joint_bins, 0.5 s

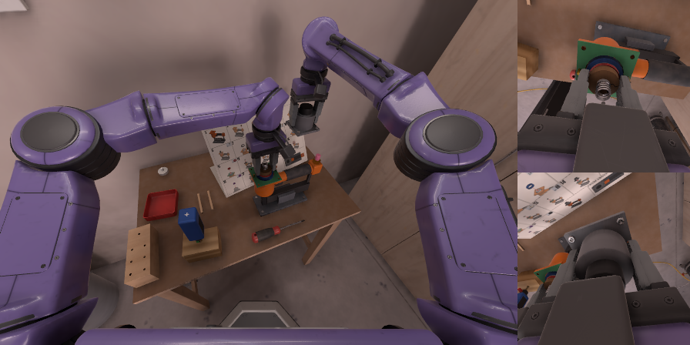R joints 115 10 66 40 -18 -121 57, 643 -144 291, 0 0 -100, 20 -98 0, 65. L joints 116 11 75 81 85 102 -126, 499 -18 219, 0 0 -100, 36 -93 0, 40. Torso joints 709. Base. Head 0 49. Camera 128 0 622, 66 0 -76, 0 -100 0

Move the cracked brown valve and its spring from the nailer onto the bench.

128 128 128 128 128 128 128 150 143 155 130 156 130 136 125 82 128 128 128 128 128 128
